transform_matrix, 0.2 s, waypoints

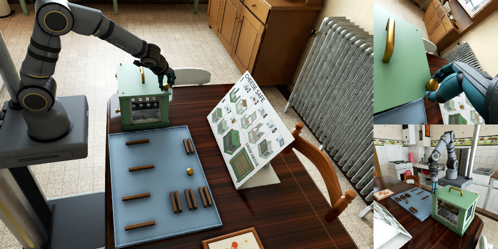R 500 133 225, 1 -2 -100, 75 66 -1, 31, tips 13 18 104, 18 61 106, 3 61 105. Base. Camera 311 -773 889, 23 69 -69, 97 -24 8
matrix: -0.656 0.755 0.006 0.500 0.754 0.656 -0.022 0.133 -0.020 -0.010 -1.000 0.225; gripper: 0.031; thumb: 0.013 0.018 0.104; index: 0.018 0.061 0.106; middle: 0.003 0.061 0.105
base: 0.000 0.000 0.000

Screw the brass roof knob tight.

matrix: -0.943 0.334 0.010 0.501 0.334 0.943 0.002 0.135 -0.009 0.005 -1.000 0.227; gripper: 0.030; index: 0.018 0.060 0.105; middle: 0.003 0.061 0.106
